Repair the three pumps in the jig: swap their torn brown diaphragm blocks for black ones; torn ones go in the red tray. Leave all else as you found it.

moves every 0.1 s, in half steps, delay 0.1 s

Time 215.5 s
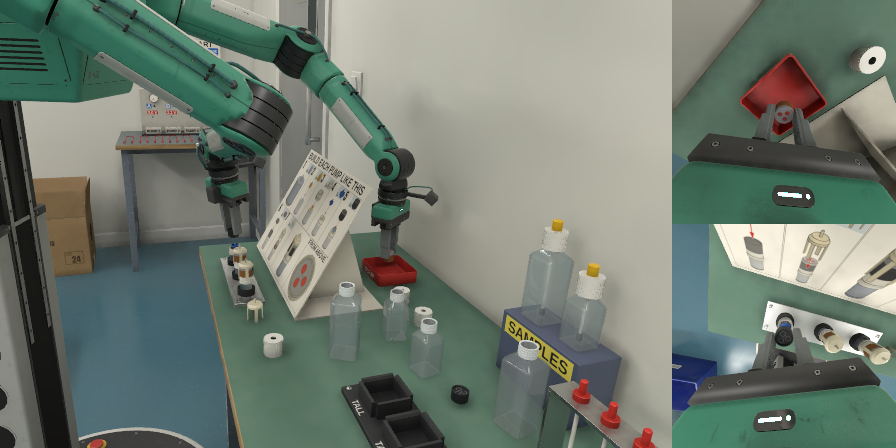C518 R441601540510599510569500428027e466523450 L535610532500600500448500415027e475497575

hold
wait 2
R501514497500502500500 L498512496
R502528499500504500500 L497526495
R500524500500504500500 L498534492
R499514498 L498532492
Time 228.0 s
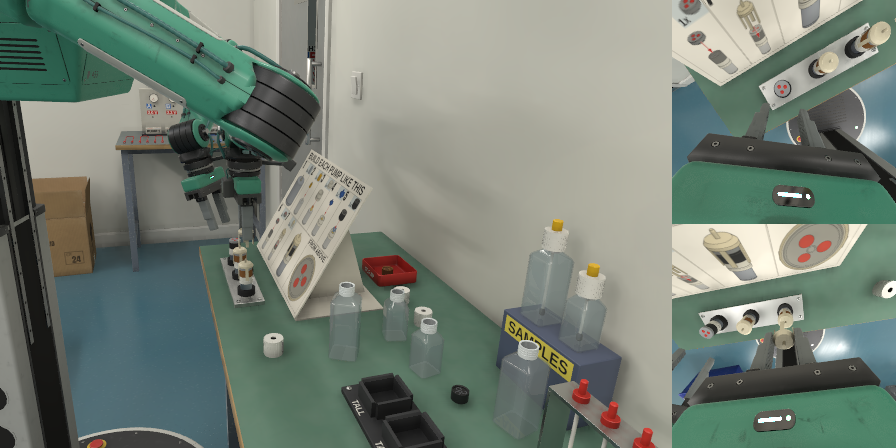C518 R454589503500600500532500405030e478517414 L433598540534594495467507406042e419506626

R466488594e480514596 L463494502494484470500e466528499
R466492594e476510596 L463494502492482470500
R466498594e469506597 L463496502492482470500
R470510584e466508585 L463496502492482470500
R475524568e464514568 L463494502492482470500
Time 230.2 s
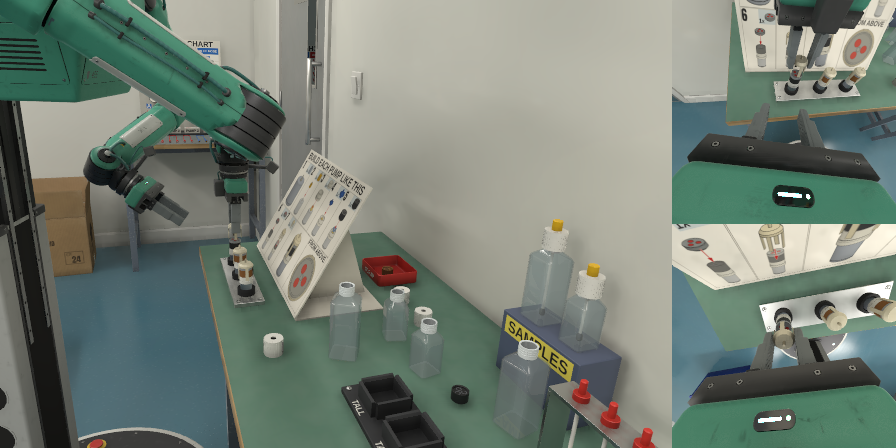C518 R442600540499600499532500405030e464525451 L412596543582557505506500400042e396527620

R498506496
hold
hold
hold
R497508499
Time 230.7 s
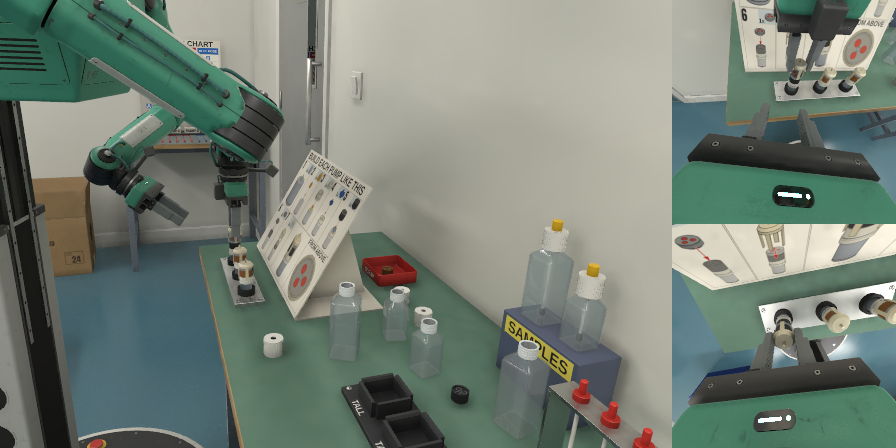C518 R442602540499600499532500405030e463526451 L412596543582557505506500400042e396527620

R497516499
R499516498
R499510498
hold
hold
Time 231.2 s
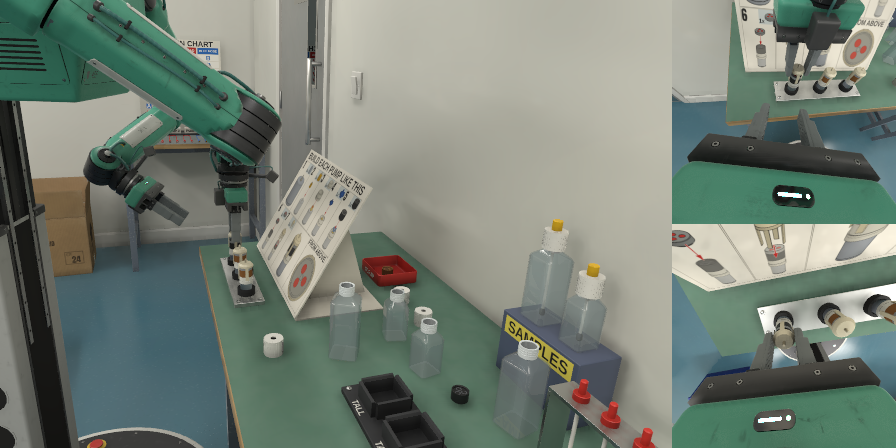C518 R442605540499600499532500405030e462527452 L412596543582557505506500400042e396527620

hold
R499504498 L499504498
R499516498e496520502 L499516498e501514502
R498526496e498534501 L497528499e501528502
R498526496e501532502 L497526499e499528503
R498528496e496522502 L499516498e499516503
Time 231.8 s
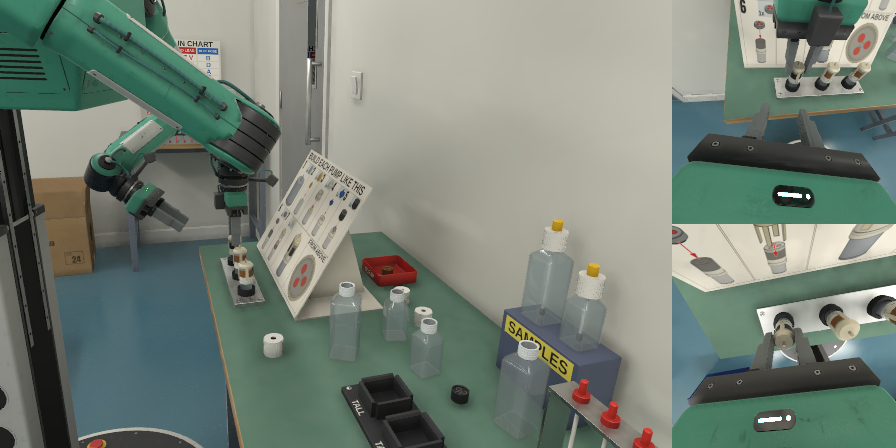C518 R442608540499600500532500405030e462531452 L412601543582557505506500400042e396531619

Re495514503 Le501504502
hold
hold
R498508496
R498502496
R498500496
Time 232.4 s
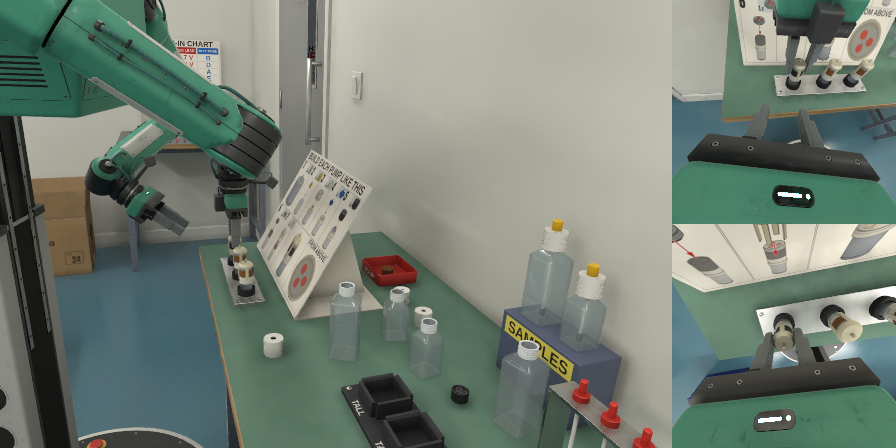C518 R442609540499600500532500405030e462533452 L412602543582557505506500400042e396533619

hold
hold
R498500496499500498514
hold
hold
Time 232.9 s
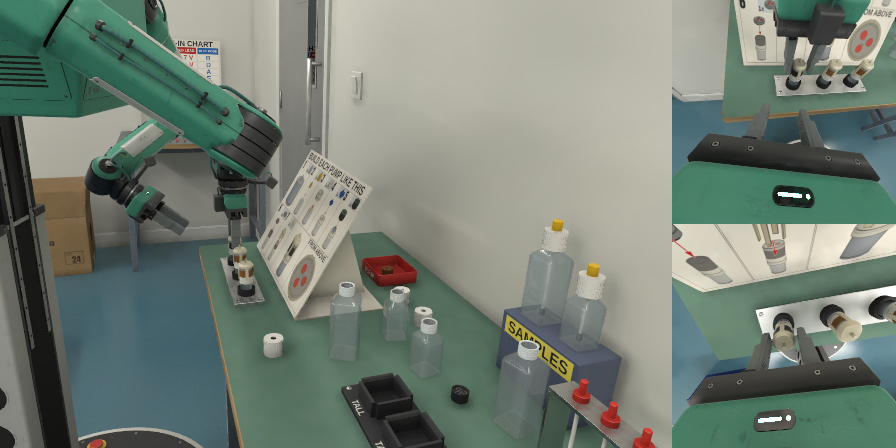C518 R441609540500600499532500405044e463532452 L412602543582557505506500400042e395533619

hold
R499498498
hold
L505498493
L517498485500502500500
R499492498 L533500471500506500500
R499482498 L550500456500510500500
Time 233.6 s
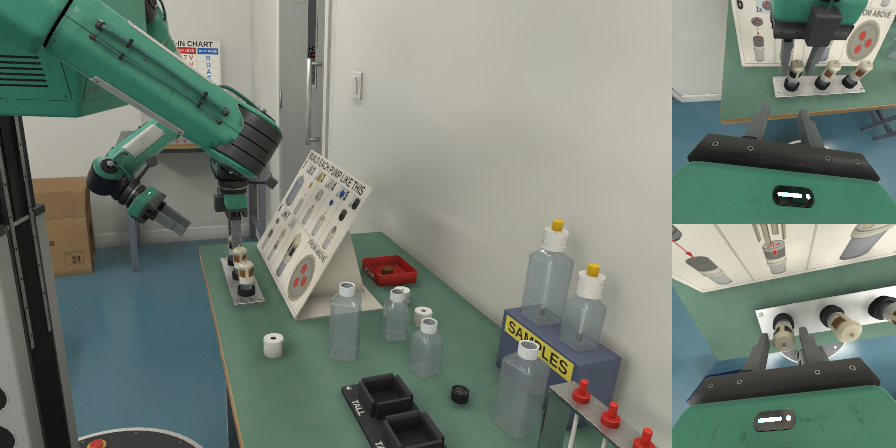C518 R442609540500600499532499405044e463532452 L414602542582557505506500400042e396533619

R499468498 L562500445500512500500e540516481
R497458499 L567504441500512500500e547518477
R500450487 L568508443500512500500e546518475
R507440468 L567514445500510500500e545516474
R515444448500502500500 L557520452500510500500e539514475
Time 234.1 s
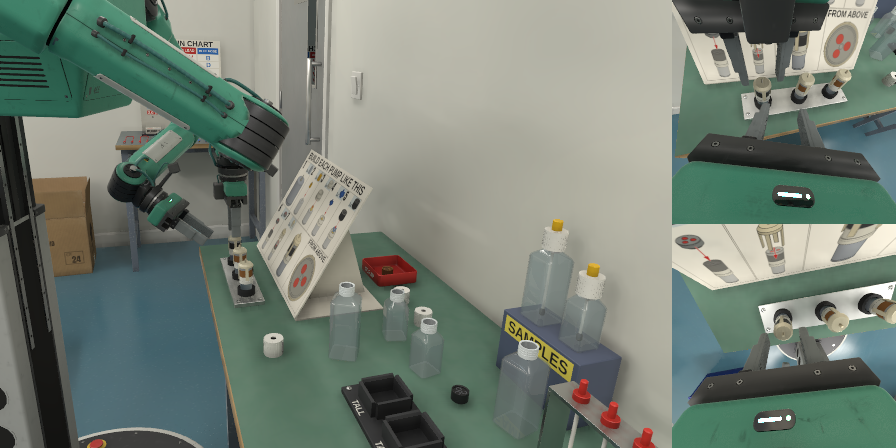C518 R442600539500600499532499405044e466529450 L431603528582557496495500400042e407538613

R522458427 L542526466500508500500e529508482
R522480422 L524526481500506500500
R518508436 L512520492
R511528459 L504510498
R504536480499500498500
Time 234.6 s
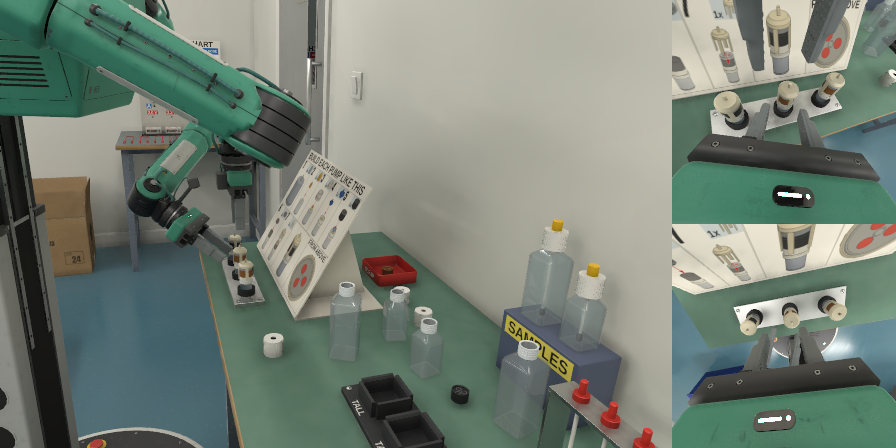C518 R447592522500600500531500405044e474525434 L442610520581557491489500401042e413541608

R498532496e490520494 L497500499
R499520498
R498508496
hold
hold
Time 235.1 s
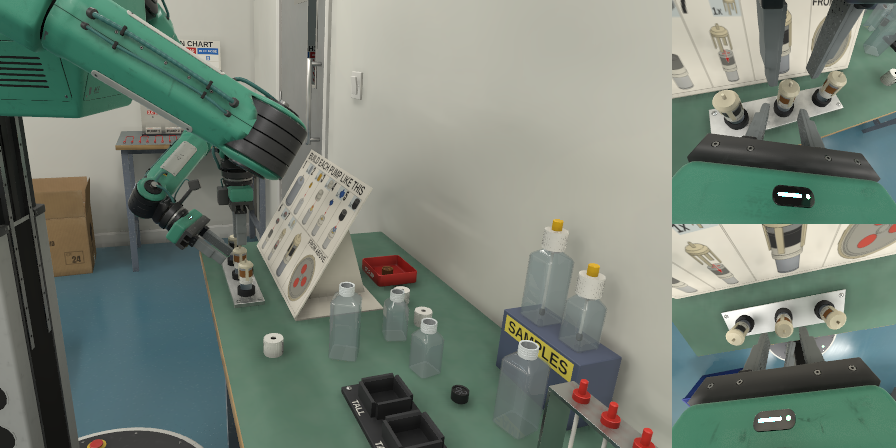C518 R448599520501600499531499405044e473528432 L442610520581558491489500401042e413542608

hold
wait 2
R499514498
R499528498
R497534499503500501500
R497532499
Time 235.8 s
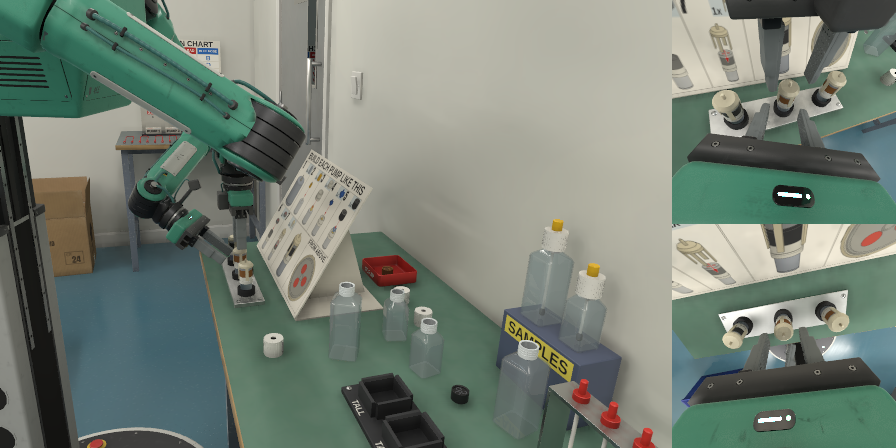C518 R448603519501600499531499405044e472529432 L442610520581558491489500401042e413542608

R498522496
R498508496
R497502499
hold
R497498499500500500460
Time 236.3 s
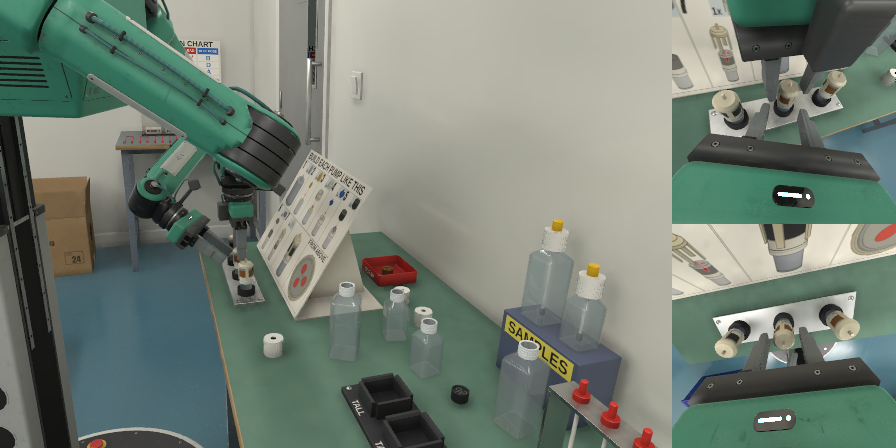C518 R448608520500600500531500405044e471531432 L442610520581558491489500401042e413542608

R498498496500500500460
R499498498500500500460
R499498498500500500490
R497498499500496500490
R497498499500490500490
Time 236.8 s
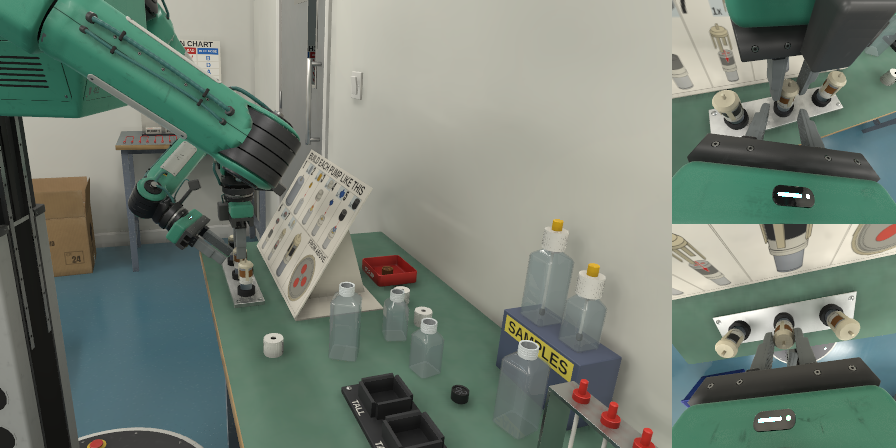C518 R448608520500600500531500405030e471531432 L442610520581558491489500401042e413542608

R499498498500482500500
R499498498500476500500
R499498498500472500500 L505502497
R499498498500468500500 L518512496
R499498498500472500500 L528518493
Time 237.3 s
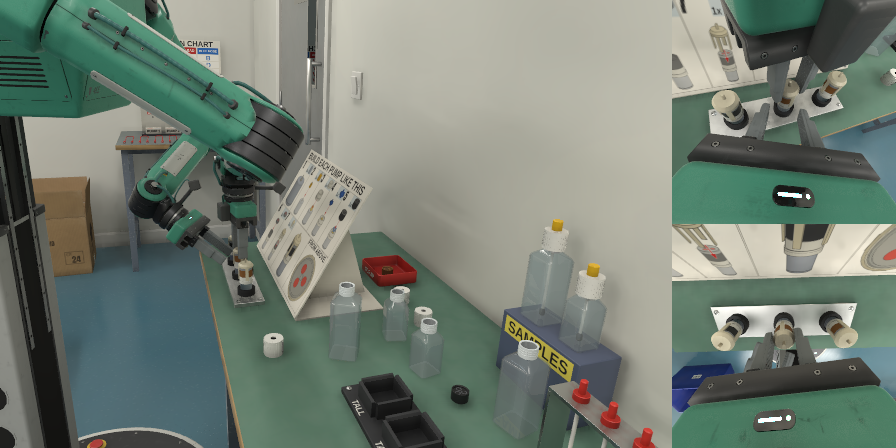C518 R448608520500600500548500412030e472529433 L442611520581558491489500401042e413542608

R499498498500480500500 L530520492
R499498498502488499500 L523516493
L513508496
L504502498
R497498499499500498500
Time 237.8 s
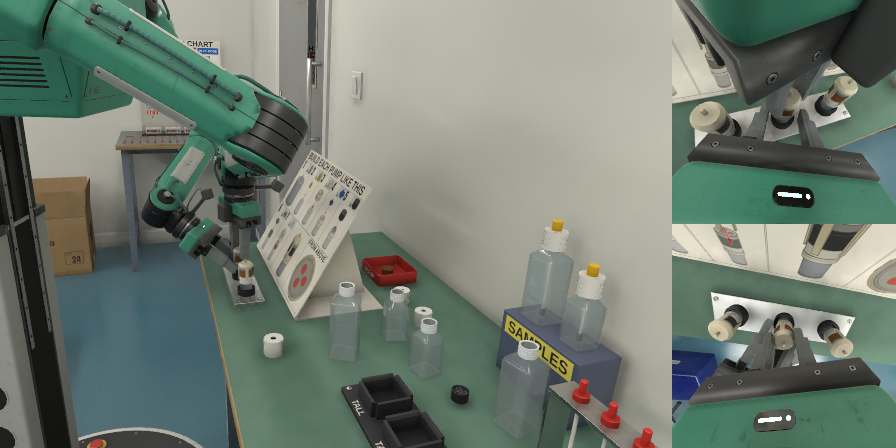C518 R448608520500600501562501422030e473527434 L449615519581557491489500401042e416543606

L499500498500500500460
L499500498500500500460e509496500
R498498496 L499498498500500500466
L499498498
hold
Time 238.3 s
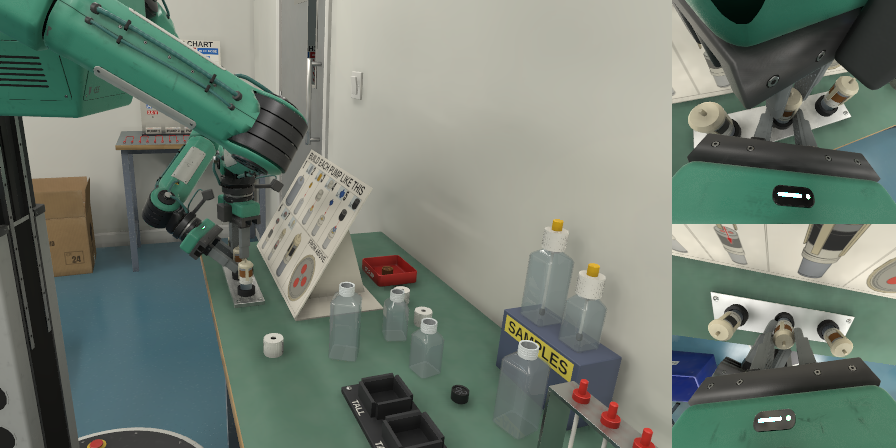C518 R448608519500600500562500422030e473527434 L449615519581558491489500401028e417542606

hold
R499496498 L499496498
R499494498 L499494498
R499490498
R499484498
R497480499
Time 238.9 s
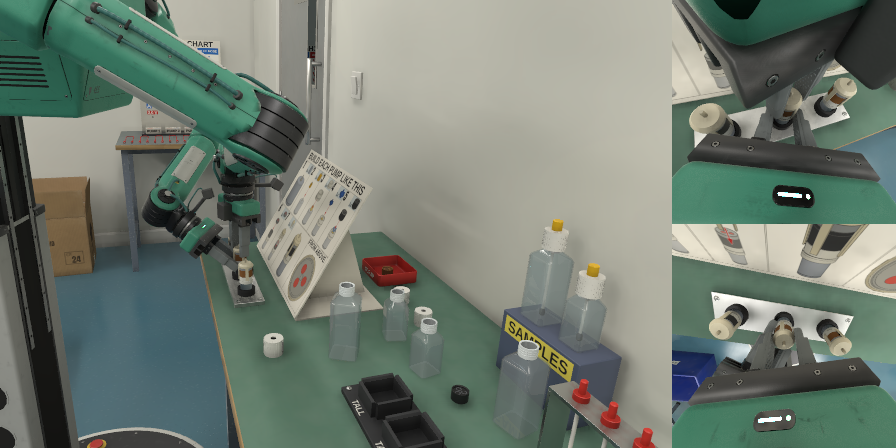C518 R448607519500600500562500422030e474526434 L449615519581557491489500401028e417542606

R497474499
R498470501
R501476497
R498490496
hold
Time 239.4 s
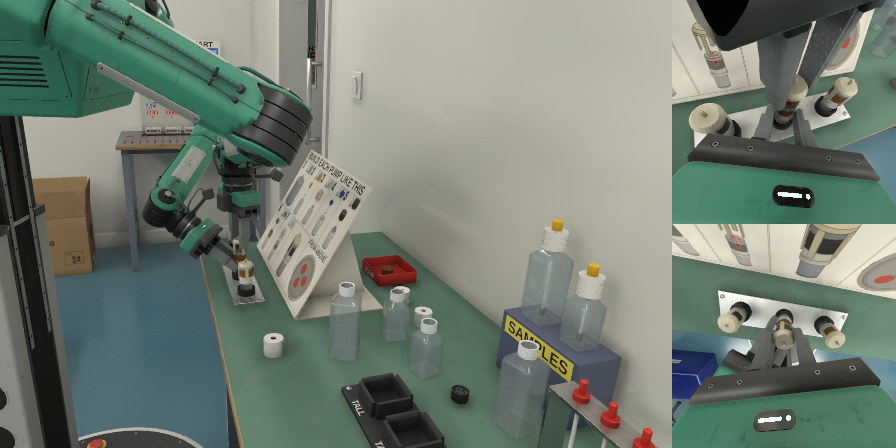C518 R448602520500600500562500422030e475524434 L449615519581558491489500401028e417542606

hold
R499474498e503496496 L497502499
R499452494 L497504499499500498519
R507450472 L499502498
R518460445 L499500498
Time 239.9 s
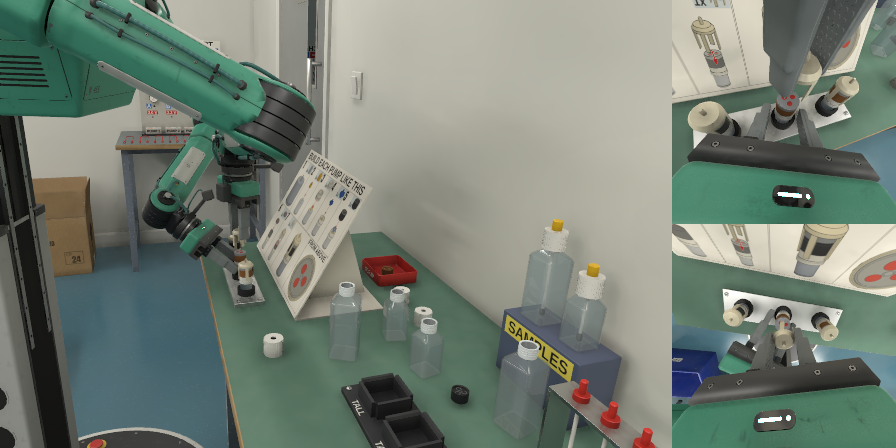C518 R448595518501600500562500422030e476522432 L449616519582557491489499401047e417542606

R524476422
R527494409
R526506407
R527510409 L497496499
R527514409e497492411 L493490499
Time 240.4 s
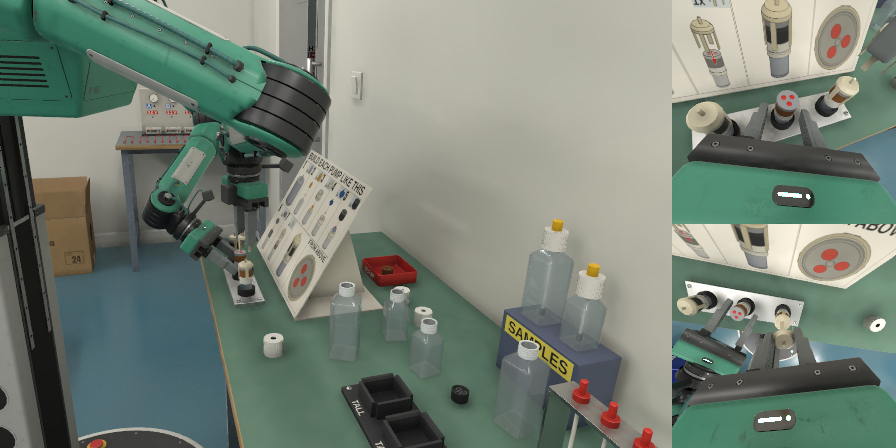C518 R456592496501600500562500422030e481516412 L450616519582557491489499401047e417543606

R528518411e491494409 L489482501501502502500
R527524409 L488480499505508506500
R524530413 L491484495509514514500
R525542419498500501500 L494484496511518519500
R521552428 L495482498515520522500
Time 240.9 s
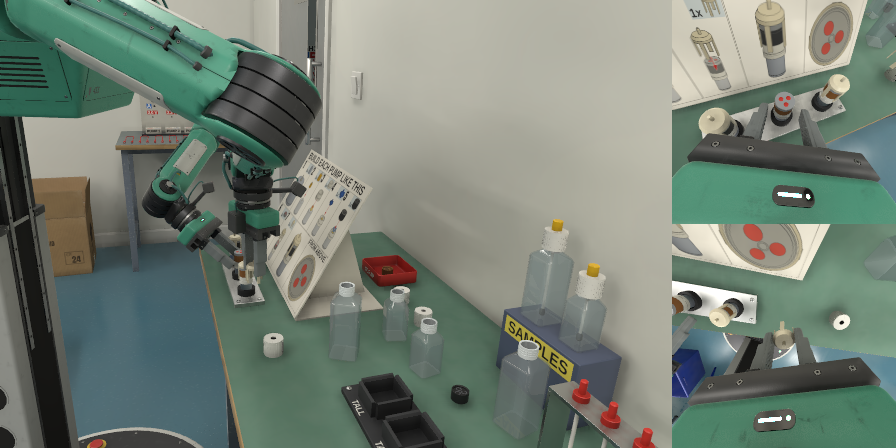C518 R464599472500600500562500422030e479514387 L447612519576564488482503402047e417539609

R514562446500500500500 L496482497515522522500
R508570465 L499482498513522523497e537460513
R504560485 L499482498513522523500
R500548496 L499480498516522523500
R497530499 L499482498515522522500
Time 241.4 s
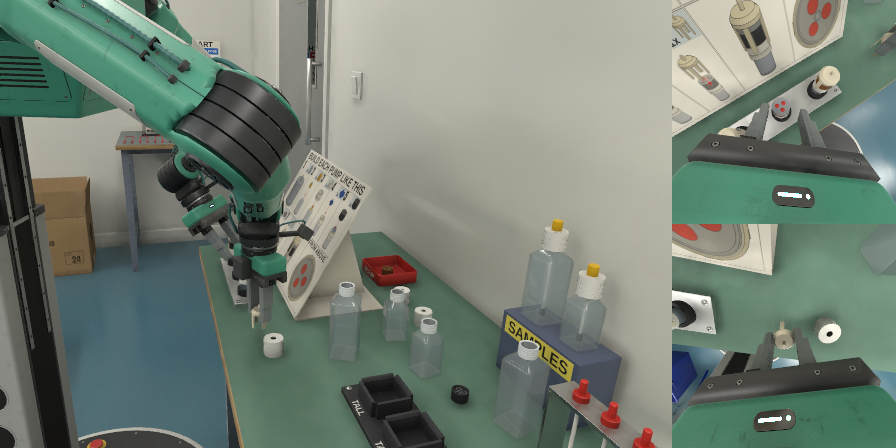C518 R467616462500600500562500422030e474518379 L447607519557580484460510409044e425529613

R497514499 L501482497513522523500
R498504501 L501480497513522523500
L502480499515522522500
L500482500516522523500e552460488
R499500498 L500482500514522524500e553458485
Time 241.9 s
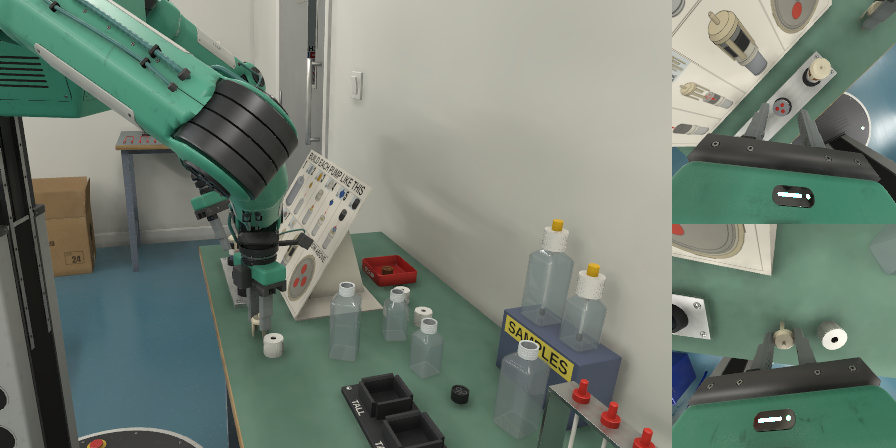C518 R467619462500600500562500422030e473521380 L448602518535593486440511421044e436520613

L502482499513522523500e550458484
L503482501515522522500
L503480501516520523500
L503482501514520524500
L503490501512520521500
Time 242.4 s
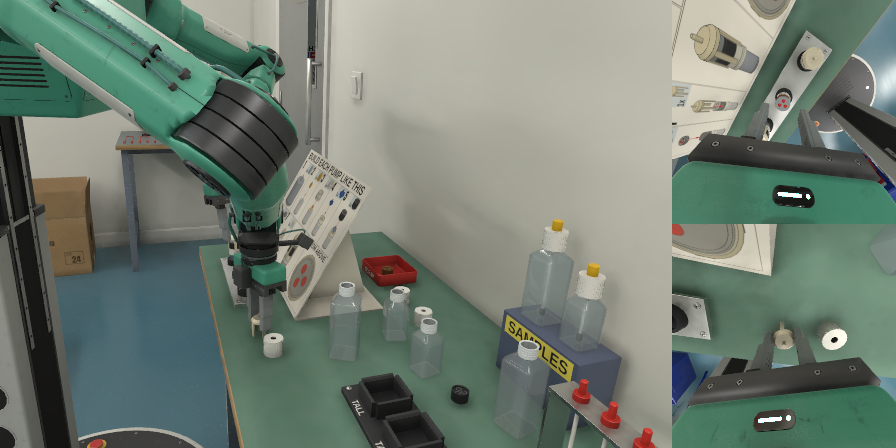C518 R467619462500600500562500422030e473521380 L449597519511599494423505437044e449509608

L502500499511518517500
L500518500507510510500
L498530501
L496526500
L497514499
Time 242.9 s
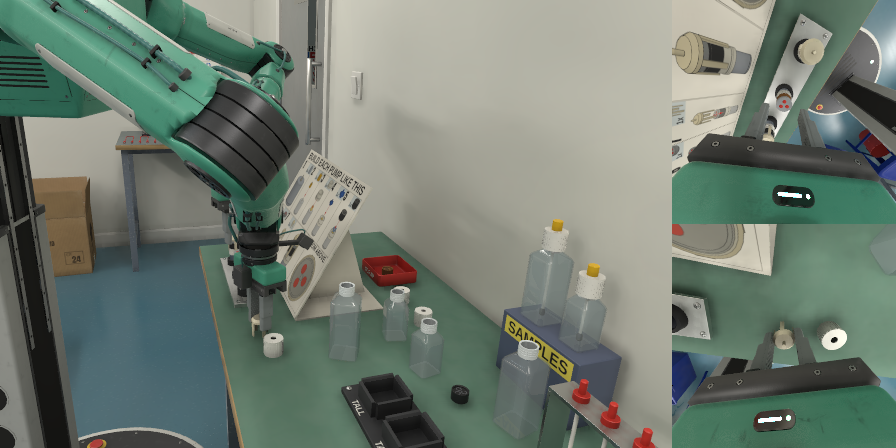C518 R467619462500600500562500422030e473521380 L449601519500600500416500445044e455506603

hold
hold
hold
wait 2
L497512499
L497524499
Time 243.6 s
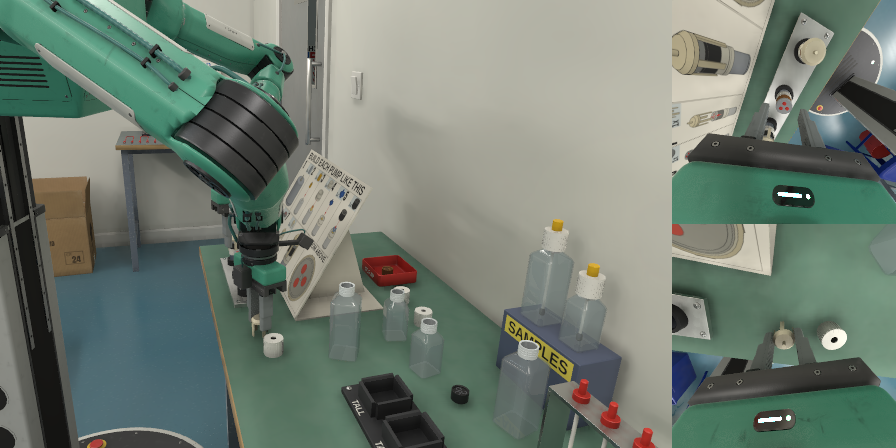C518 R467619462500600500562500422030e473521380 L449602519500600500416500445044e455508603

L497530499
L498528501
L498518501
L497508499
hold
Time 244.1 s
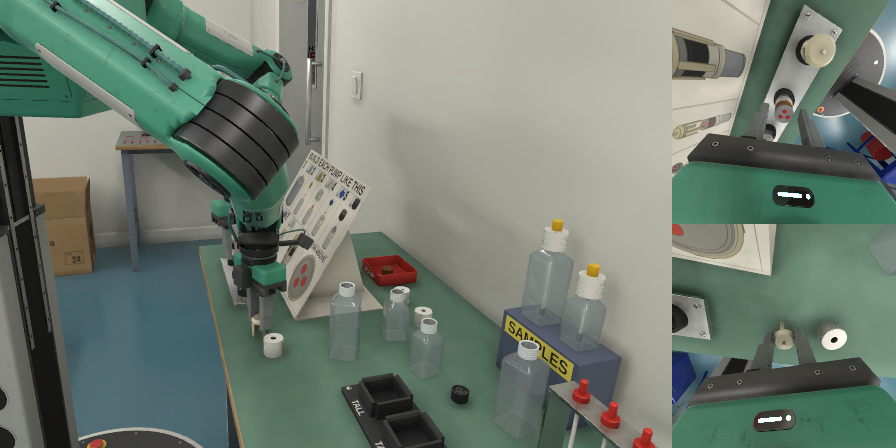C518 R467619462500600500562500422030e473521380 L449609519500600500416500445044e454512602

hold
L500498500500500500480
Le505494497
hold
hold
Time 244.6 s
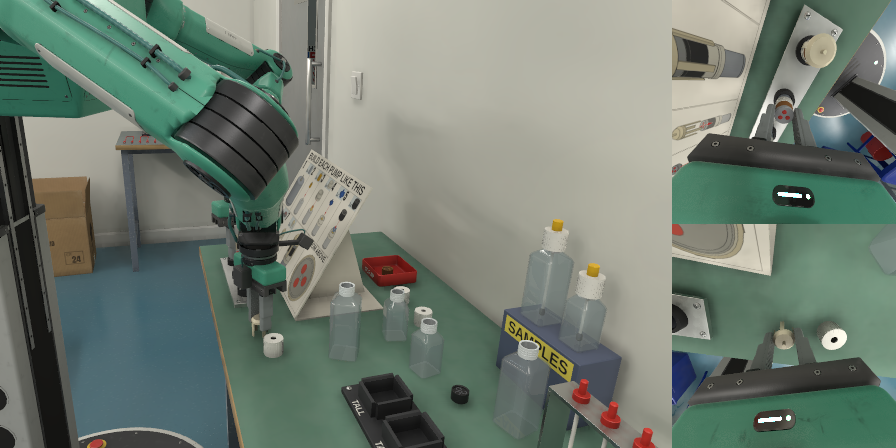C518 R467619462500600500562500422030e473521380 L449609519500600500416500445027e455511602

hold
L497498499
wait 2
R497500499500500500514 L497482499
L497462499
L497440499
L499422498e510454511
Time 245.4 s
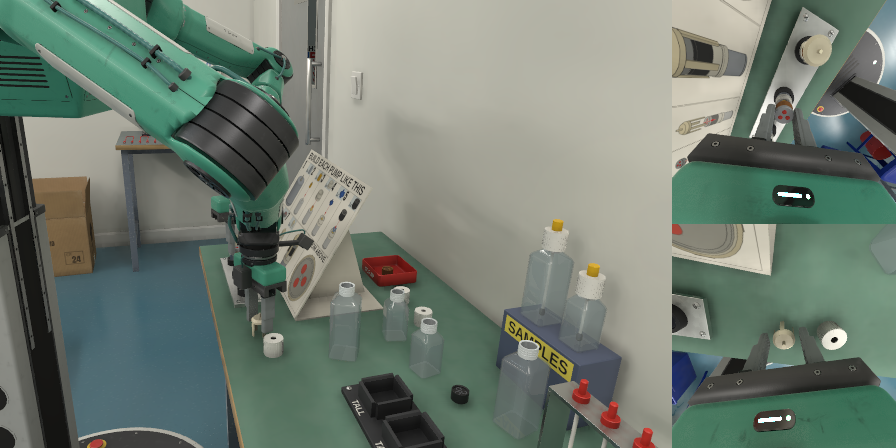C518 R467619462500600500562500422044e473521380 L449605519500600500416500445027e455509603

L499406498500502500500
R500494500 L502396499500504500500
R500472500 L512394501503504501500
R501446497500502500500 L522396505503504501500
R507428483501512497500 L539402508500504500500e497426517
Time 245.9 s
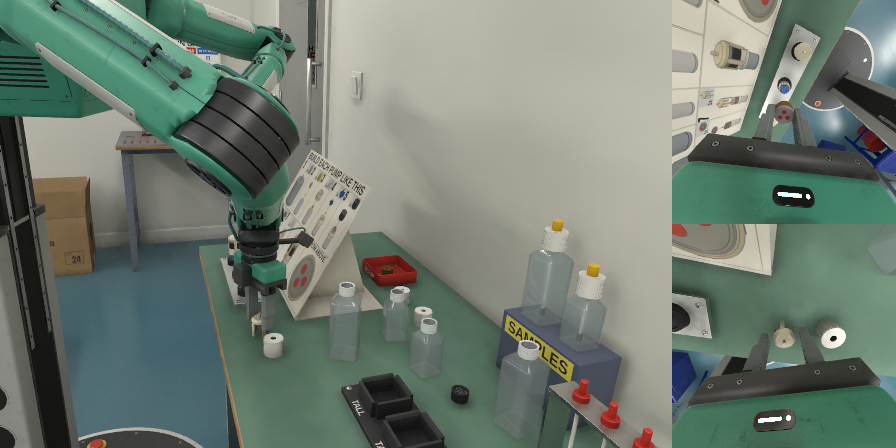C518 R467617462500600500562500422044e473519380 L450580520500600500415500447027e456495607

R517422465500524496500 L554410510e494424519
R529436441500530496500 L569422513500502500500
R541458420501532497494 L581436516500504500500
R548476408501534497500 L594450519
R550490407500532496500 L599464521502502499500
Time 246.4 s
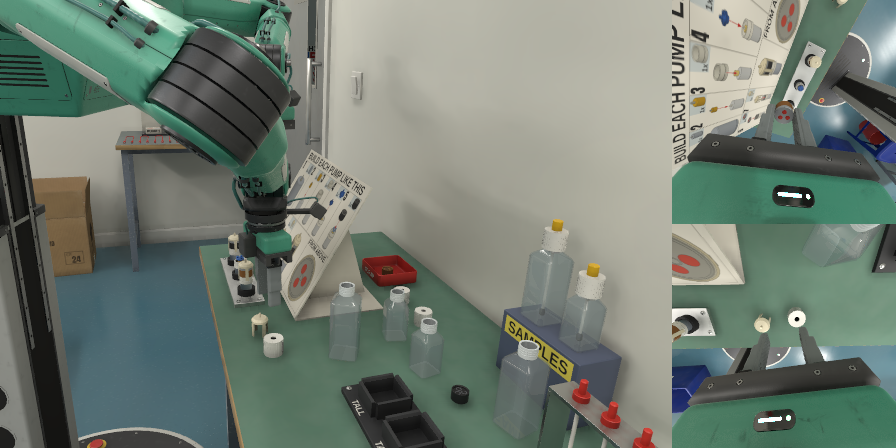C518 R474600450503600500544499410041e471508364 L467556523500600500414500450027e454477612

R553498408498532496500 L601474524502504499500
R559502411500532496500 L603478524e508484494
R570504419500532496500 L603480524501502497500e516484483
R579504428500532496500 L603478524501504497500e518488482
R587502442500532496500 L603482524e523494478
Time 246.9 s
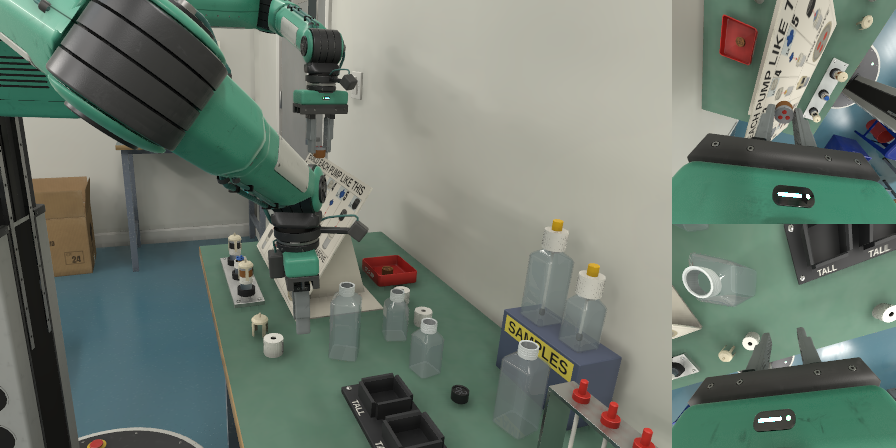C518 R491599426506600499514498401038e460503347 L495549529500600500412500452027e455471611

R594502456500534496500 L603490525501502497500
R599504474498534496500 L602508526502504499500
R605504487497532495500 L596526524
R606502498499532494500 L583550520499502498500
R605504505500532496500 L566574517501502497500e532538460
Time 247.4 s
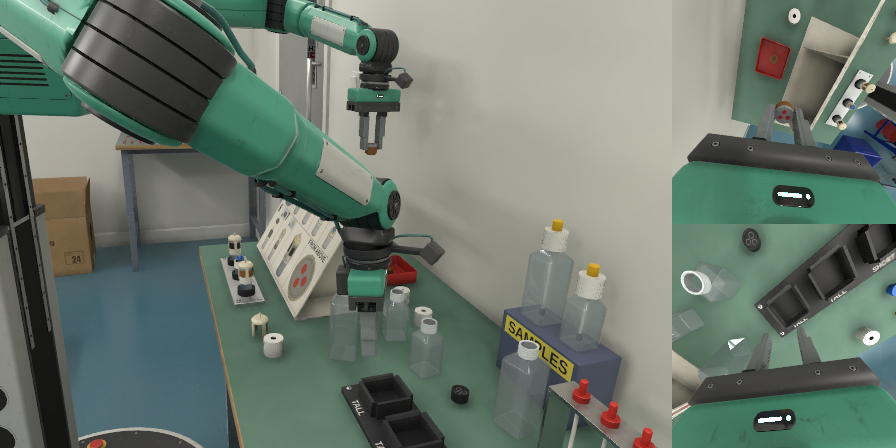C518 R518601415509600496482498402038e463502351 L524548536499600500411499455027e462473604

R604510507500532496500 L544592512501504497500e528544462
R601516507499532494500 L524602508e520552468
R583528506499528494500 L508608503502504499500e513560472
R559542507499524494500 L498610501e512562470
R530546503500514496500 L495610498499502498500e508560471
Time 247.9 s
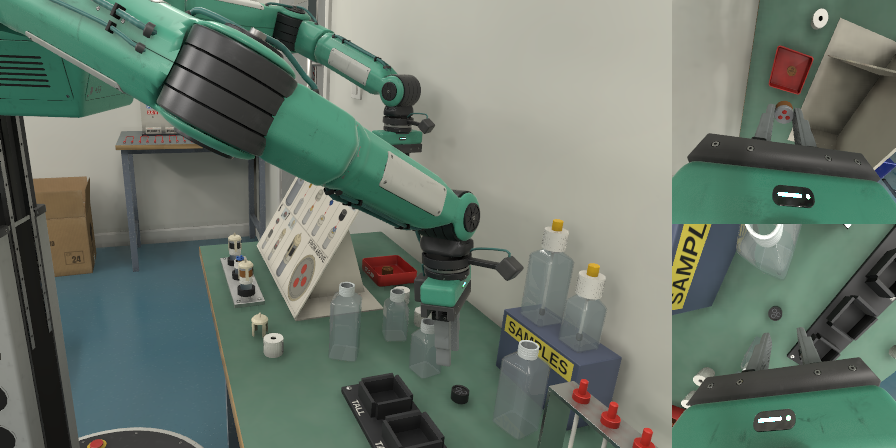C518 R546605416511599494453499411038e473508369 L536573539500600500409500458027e468485595

R509538500 L496604500499502498500e510562466
R497524499499500498500 L494596501500504500500e508558465
R496512500 L495584498
L497564499
L497544499
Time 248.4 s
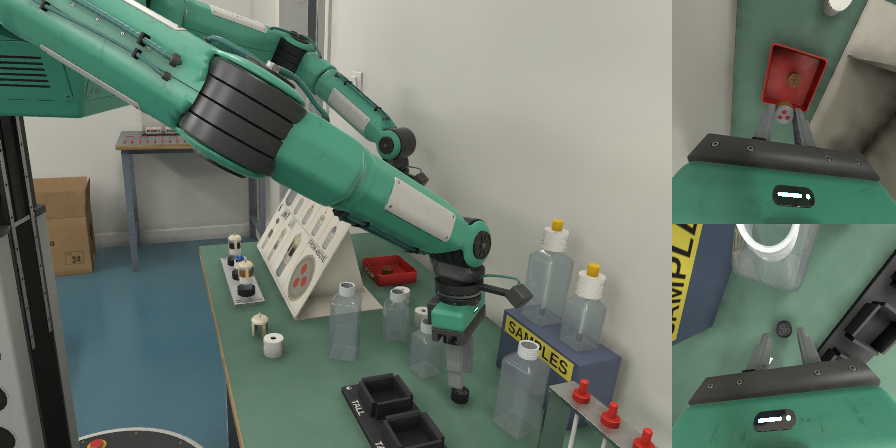C518 R551614417512599493448500415038e475514377 L536602539499600500408499460027e470501587

L498524501501500497500
L496512500
hold
R497498499
hold
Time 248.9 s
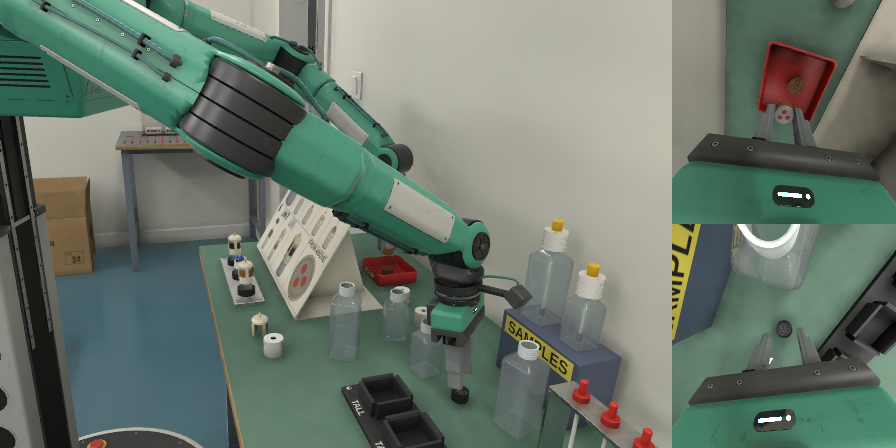C518 R551615417512599493448500415038e475514377 L535609539500600500408500460027e469505585

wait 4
R496496502
hold
hold
hold
R499508498 L498516501
R502520499 L499534503
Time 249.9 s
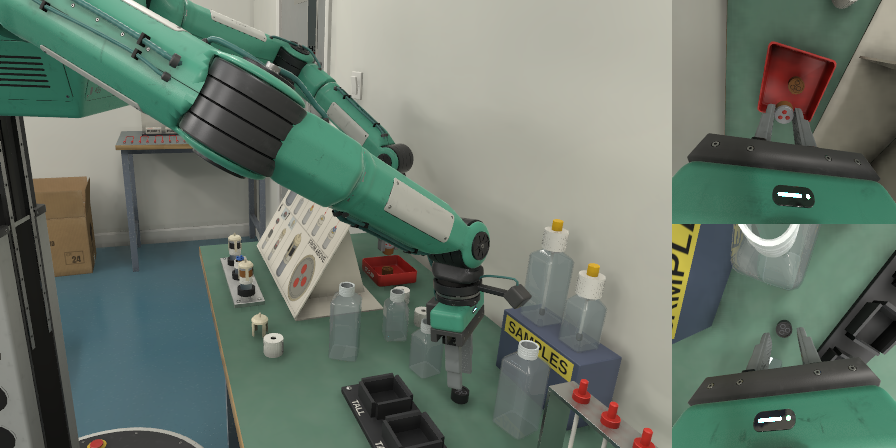C518 R551615417512599493448500415038e474514377 L536609539500600500408500460027e469505585

R502526499 L496544502
R500524500 L497542504
R497514499 L496530502
R496504502 L497514499e505510482
R496500502 L496504500
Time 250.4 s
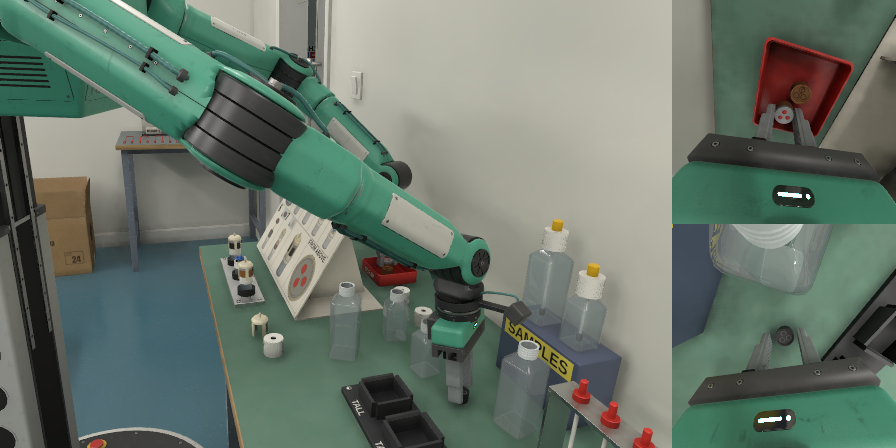C518 R551621417512599493448500415038e474518381 L536620539500600500408500460027e469512581

hold
hold
R497498499500500500486
hold
hold
hold
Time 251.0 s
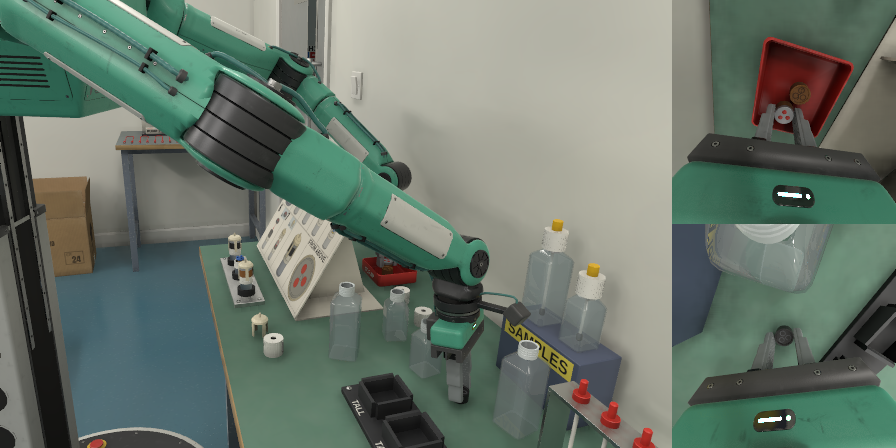C518 R551621417512599493448500415026e474518381 L536620539500600500408500460027e469512580

hold
hold
L498498501
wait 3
R498486501 L498500501500500500510
R498470501500498500500 L498502501500500500508
R498438501500490500500
R495410504500480500500
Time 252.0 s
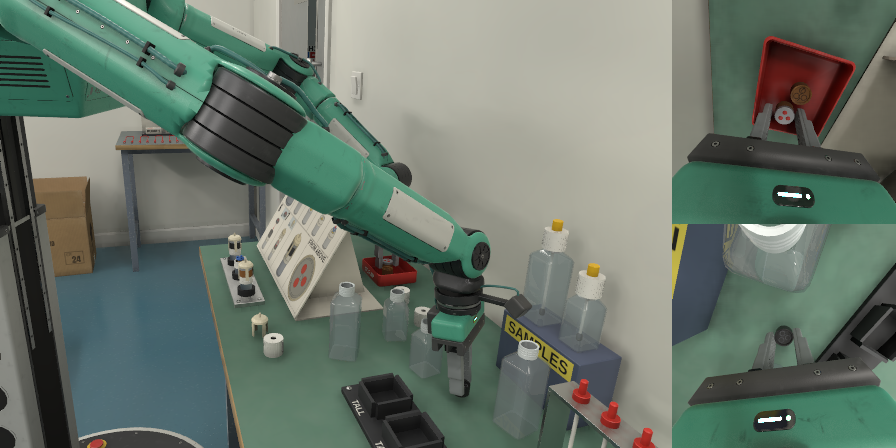C518 R551617417512599493449500414027e474517379 L536620539500600500408500460035e469512580

R485398514500472500500
R473398527501470502500 L496494500
R457406541501470502500 L497488499
R445422556500470500500 L499482498
R435446567500470500500 L499484498
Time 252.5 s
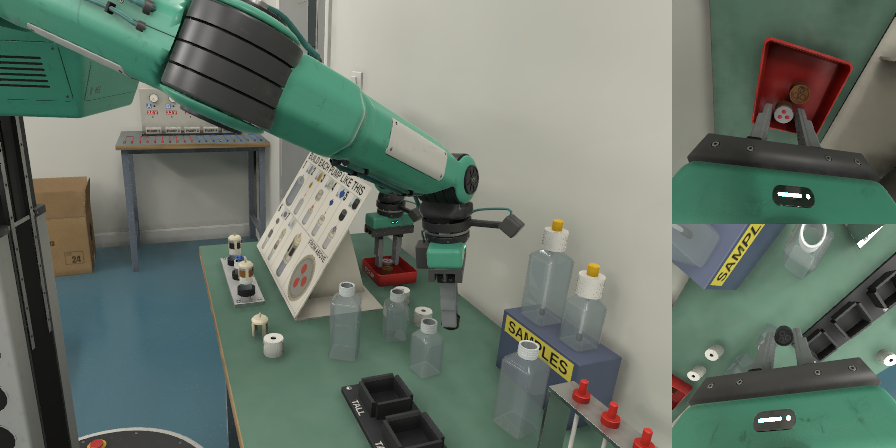C518 R544590424514599496474500403027e474502366 L536619539500600500408500460035e469512581

R428464575501470502500 L498490501500500500490
R422482578501470502500
R419494581501470502500
R419502580500472500500
R419502580500472500500
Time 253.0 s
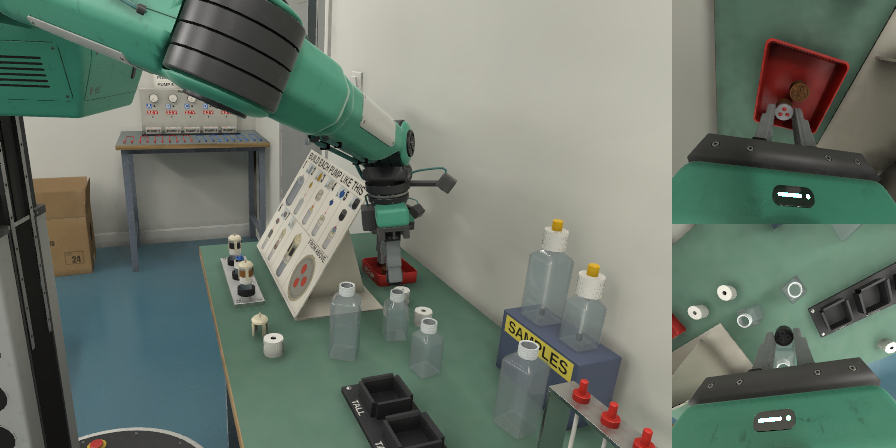C518 R524584445514599501502500400027e475498366 L536617539500600500408500460026e469510581

R419502580500470500500
R419502581500470500500
R419502581501470502500
R420502579501470502500
R419502580500470500500
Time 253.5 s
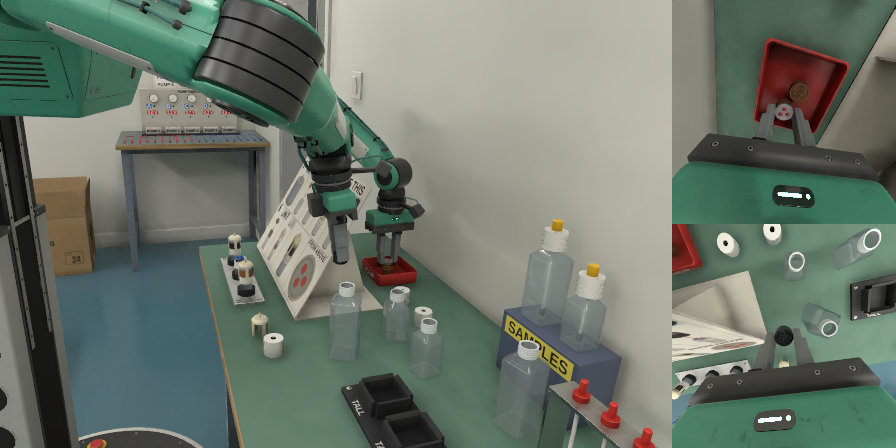C518 R501585467513599504530500405027e479501376 L536617539500600500408500460026e469510581

R419502580500470500500
R419502580501470502500
R421502576500472500500
R419502577500472500500
R419502580501470502500
